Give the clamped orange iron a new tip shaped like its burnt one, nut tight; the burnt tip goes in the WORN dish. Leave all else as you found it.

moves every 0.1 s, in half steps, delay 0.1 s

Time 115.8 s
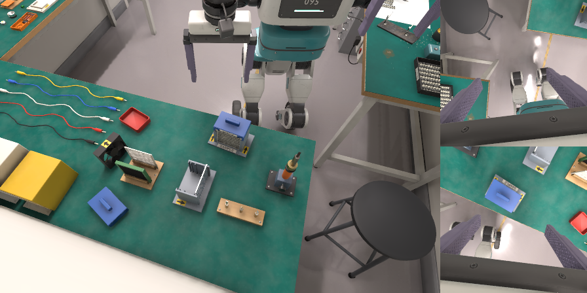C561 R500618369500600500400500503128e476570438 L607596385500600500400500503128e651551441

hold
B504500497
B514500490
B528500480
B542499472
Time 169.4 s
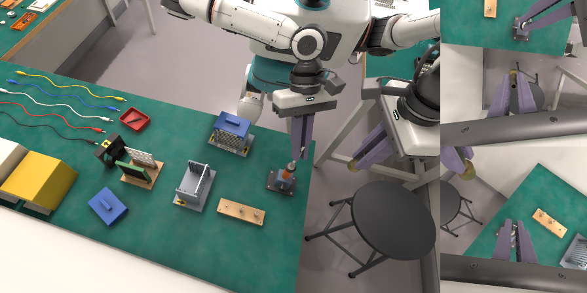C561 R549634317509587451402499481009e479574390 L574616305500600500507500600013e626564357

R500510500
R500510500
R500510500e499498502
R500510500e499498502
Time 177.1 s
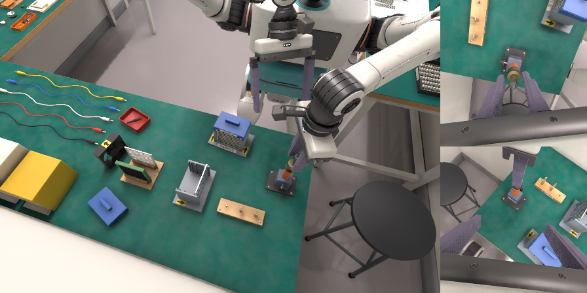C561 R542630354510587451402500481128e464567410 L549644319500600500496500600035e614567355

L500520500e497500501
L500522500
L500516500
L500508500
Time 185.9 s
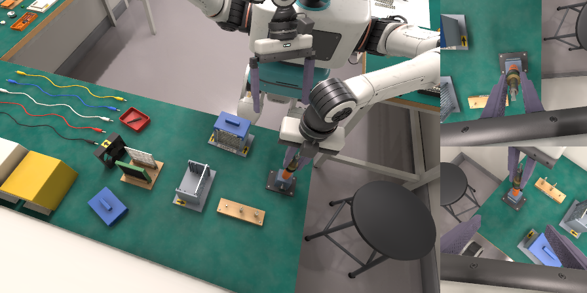C561 R542630354510587451402500481128e464568410 L549649319500600500594500465025e619580345

L500500500500608500500e507516492
L501500498500608500500
L501500498500608500500
L501500498499608502500
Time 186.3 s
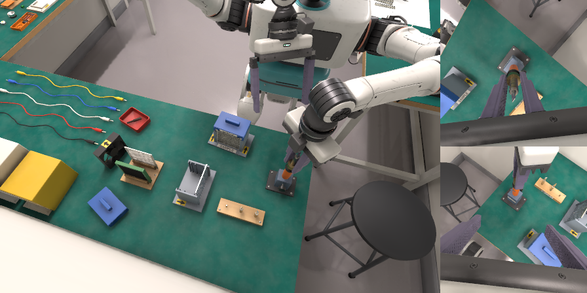C561 R542630354510587451402500481128e464567410 L549649319500600500537500407025e620584343

L501500498499608502500e502510494
L501500498500608500500
L501500498498608499500
L501500498500608500500
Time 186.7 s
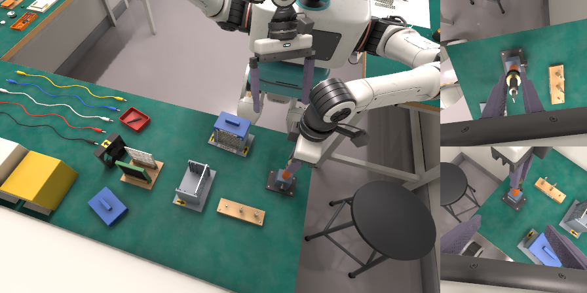C561 R542630354510587451402500481128e464568410 L549649319500600500456500410025e620588341

L501500498500608500500
L501500498500608500500
L501500498500608500500
L501500498499608502500
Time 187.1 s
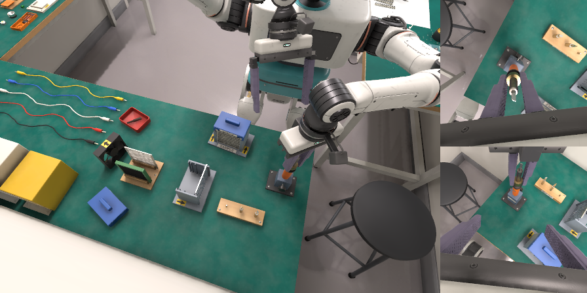C561 R542630354510587451402500481128e464568410 L549649319500600500404500472025e620592340

L501500498500608500500e501506498
L501500498500608500500
L501500498499608502500
L501500498499602502510
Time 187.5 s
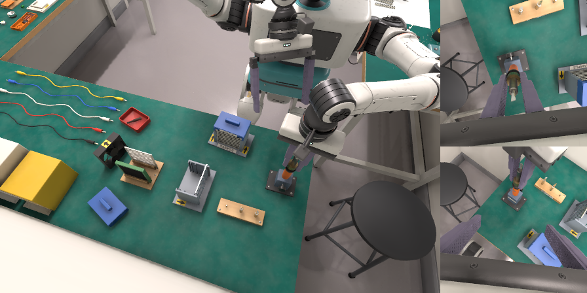C561 R542630354510587451402500481128e464567410 L549649319500600500415500553025e620594339

L501500498500576500508
L501500498500548500500
L501500498499522502500
L501500498500506500500
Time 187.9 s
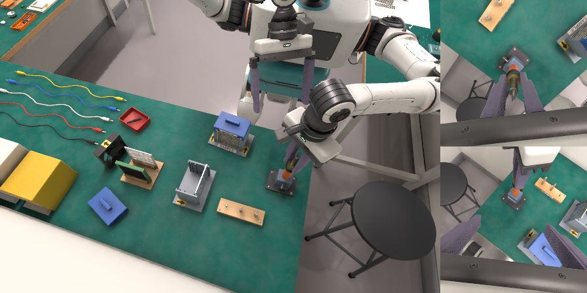C561 R542630354510587451402500481128e464567410 L549649319500600500451500587025e620596338

hold
hold
hold
hold
L499500502500484500500
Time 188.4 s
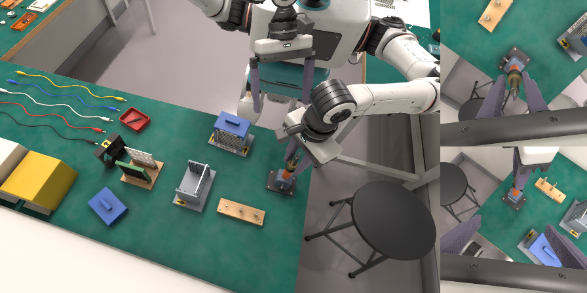C561 R542630354510587451402500481128e464567410 L549649319500600500452500588033e620597338

L499500502500464500500
L500500500500434500500
L500502500500406500500e502486505
L500500500500394500500
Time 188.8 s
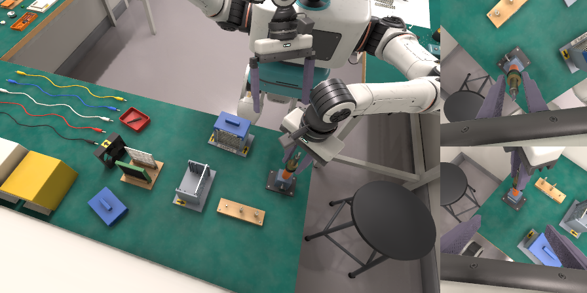C561 R542630354510587451402500481128e464567410 L549649319500600500429500571033e620596338

L500498500500392500500
L498500499500392500500
L500500500500392500500
L499500502500392500500e504484506
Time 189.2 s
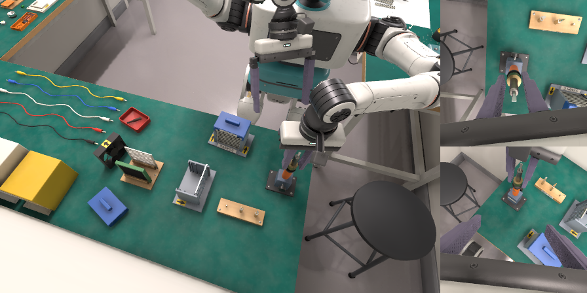C561 R542630354510587451402500481128e464568410 L549650319500600500400500496033e620593339

L500500500500392500500
L500500500500392500500
L500500500500392500500
L500500500500392500500e501480509
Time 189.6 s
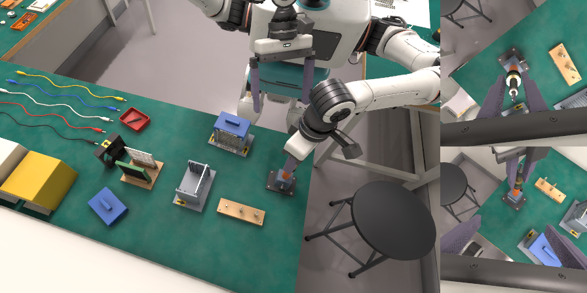C561 R542630354510587451402500481128e464568410 L549650319500600500436500423033e620590340

L500500500500392500500
L500500500500392500500
L500500500499392502500
L500500500499392502500
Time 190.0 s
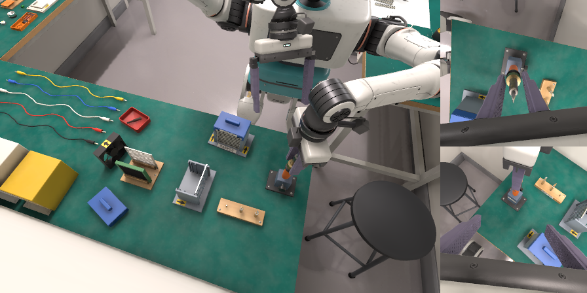C561 R542630354510587451402500481128e464567410 L549650319500600500514500401033e620586342

L500500500500392500500e496478511
L500500500500394500500
L500498500500394500500
L500500500500392500500
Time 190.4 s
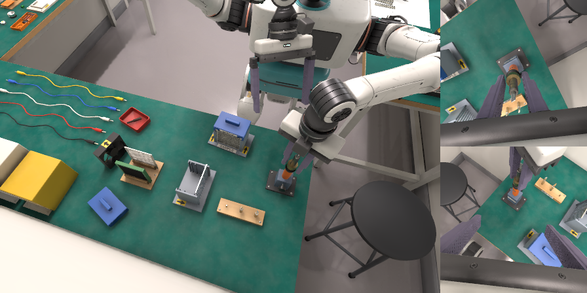C561 R542630354510587451402500481128e464568410 L549650319500600500582500443033e620582344

L498500499500392500500
L499500502500392500500e492476516
L500500500500392500500
L500498500500392500500
